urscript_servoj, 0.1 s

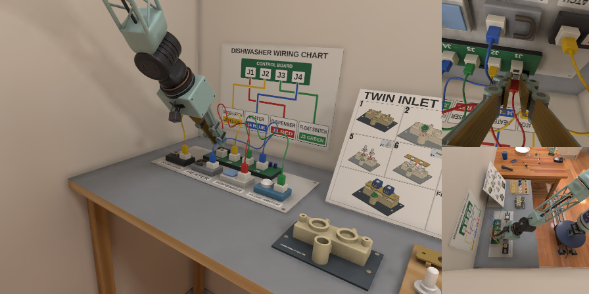R joints -17 54 84 -86 12 100, 1114 264 86, 67 -1 -74, 2 100 0, 15. Torso joints 151. Base. Camera 379 -294 379, 76 56 -33, 60 -80 3
servoj([-0.3022, 0.9494, 1.4702, -1.4989, 0.2109, 1.7374])
rq_move(233)
set_torso([0.151])
set_base([0.000, 0.000, 0.0000])

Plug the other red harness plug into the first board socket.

servoj([-0.3021, 0.9503, 1.4723, -1.5087, 0.2090, 1.7472])
rq_move(255)
set_base([0.000, 0.000, 0.0002])
